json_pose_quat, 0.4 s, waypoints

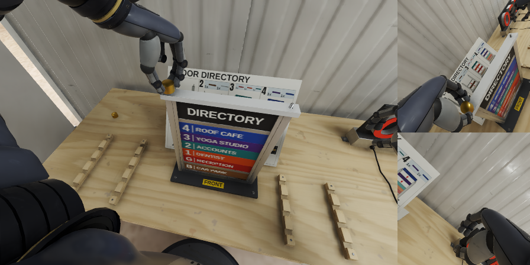R 526 -266 234, 41 -3 -91, 90 20 39, 24, tips 15 27 124, 24 66 125, 7 67 125, -10 40 67, -21 39 59. L 357 196 359, 0 0 -100, -96 28 0, 18, tips 15 -28 124, 23 -62 125, 6 -62 125, -10 -43 56, -22 -42 51. Base. Head 23 50. Camera 121 30 543, 59 25 -76, 39 -92 0
{"right": {"position": [0.526, -0.266, 0.234], "rotation": [0.172, 0.620, 0.756, 0.119], "gripper": 0.024, "thumb": [0.015, 0.027, 0.124], "index": [0.024, 0.066, 0.125], "middle": [0.007, 0.067, 0.125], "ring": [-0.010, 0.040, 0.067], "little": [-0.021, 0.039, 0.059]}, "left": {"position": [0.357, 0.196, 0.359], "rotation": [0.001, -0.600, 0.800, 0.001], "gripper": 0.018, "thumb": [0.015, -0.028, 0.124], "index": [0.023, -0.062, 0.125], "middle": [0.006, -0.062, 0.125], "ring": [-0.010, -0.043, 0.056], "little": [-0.022, -0.042, 0.051]}, "base": [0.000, 0.000, 0.000], "head": [0.402, 0.868]}

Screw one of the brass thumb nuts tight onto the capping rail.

{"right": {"ring": [-0.010, 0.039, 0.066]}, "left": {"position": [0.358, 0.195, 0.358], "rotation": [0.001, -0.462, 0.887, -0.003], "gripper": 0.003, "thumb": [0.016, -0.043, 0.120], "index": [0.023, -0.056, 0.124], "middle": [0.006, -0.051, 0.121], "little": [-0.021, -0.042, 0.051]}}
